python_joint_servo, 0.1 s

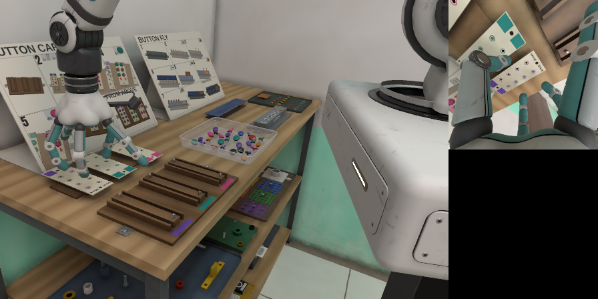R joints 17 47 95 1 38 -89, 600 -166 70, 0 1 -100, 32 95 1, 76, tips 0 -46 146, 113 -37 129, 27 37 146, -27 37 146, -112 -36 129. Torso joints 780. Base. Camera 264 410 393, 9 -91 -41, -99 -13 8
arm.servo_j([0.302, 0.825, 1.657, 0.013, 0.662, -1.556])
arm.gripper.move(0.076)
arm.move_thumb(0.000, -0.046, 0.146)
arm.move_index(0.113, -0.037, 0.129)
arm.move_middle(0.027, 0.037, 0.146)
arm.move_ring(-0.027, 0.037, 0.146)
arm.move_little(-0.112, -0.036, 0.129)
torso.move(0.780)
base.move(0.000, 0.000, 0.000)

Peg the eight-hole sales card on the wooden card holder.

arm.servo_j([0.294, 0.851, 1.640, 0.013, 0.654, -1.548])
arm.move_index(0.114, -0.037, 0.128)
